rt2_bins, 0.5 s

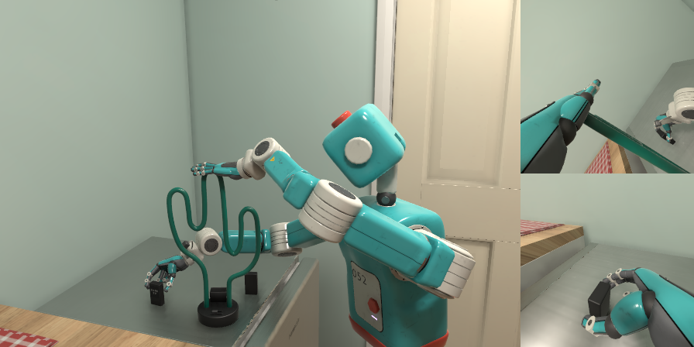R 427 -362 895, 58 50 -64, 65 -76 -1, 43, tips 10 5 82, 15 57 83, 4 58 83, -6 27 44, -15 25 39. L 303 -240 1147, 28 -39 -88, -50 72 -48, 20, tips 36 -68 49, 18 -96 63, 1 -102 64, -11 -97 62, -26 -80 57. Camera 627 693 1423, -40 -88 -24, -91 42 -2

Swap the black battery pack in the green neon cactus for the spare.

0 128 128 127 128 128 128 202 129 137 127 128 121 128 128 122 127 128 128 128 128 128 128 128 128 128 128 128 128 171 128 128 128 128 128 128 129 128 128 127 130 129 128 128 128
